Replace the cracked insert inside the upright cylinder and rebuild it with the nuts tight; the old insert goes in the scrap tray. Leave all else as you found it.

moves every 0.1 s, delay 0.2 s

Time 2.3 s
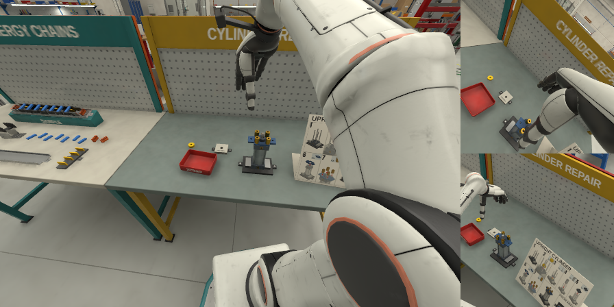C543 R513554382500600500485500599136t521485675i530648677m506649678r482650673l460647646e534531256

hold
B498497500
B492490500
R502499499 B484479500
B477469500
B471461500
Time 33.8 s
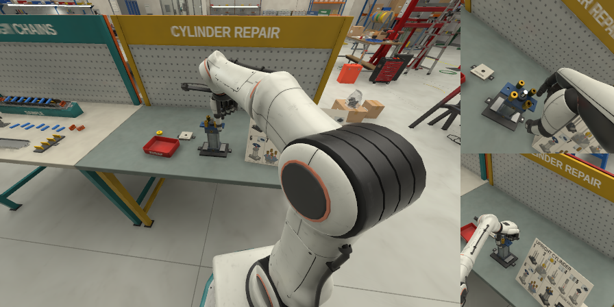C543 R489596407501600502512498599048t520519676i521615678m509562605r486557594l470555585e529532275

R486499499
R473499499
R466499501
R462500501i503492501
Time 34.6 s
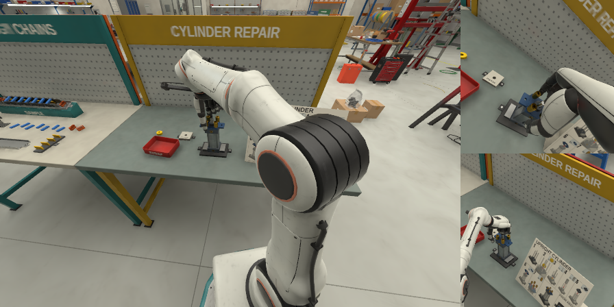C543 R471596409502600502513498599052t521519676i518623678m509562605r486557594l470555585e523534282

R519500524i500499500
R531499507i499501500
R537497496t496501500
R541498496t487504500
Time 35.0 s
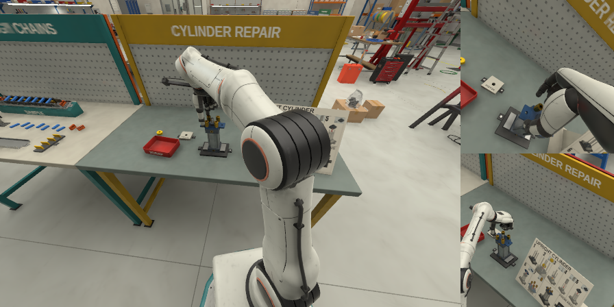C543 R472597417501600500512500599050t529516677i522613678m509562605r486557594l470555585e519537292

R542498498t487511500i500501500
R535499494t497504500
R523500479t488509499
R505499467t492512499
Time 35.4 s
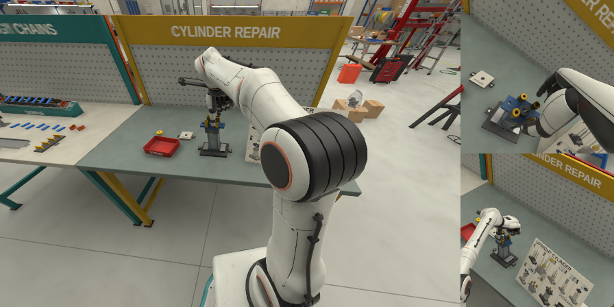C543 R486596416500600501513499599057t529509677i521614678m509562605r486557594l470555585e525534286

R484499473t500502500
R472499491t503499500
R466500502
R461500503t502498500i504492500
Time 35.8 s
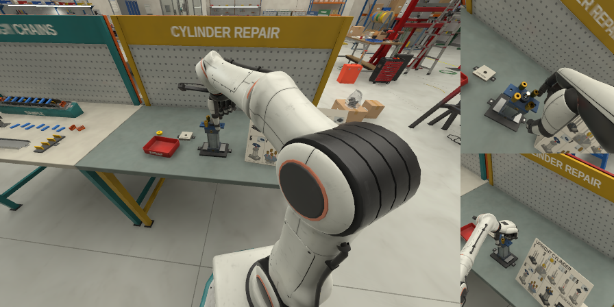C543 R484596407501600502513498599050t519520676i518622677m509562605r486557594l470555585e527532277

R462500502i503489500
R469499505i500497500
R478499519i503492501
R497500532i502490501
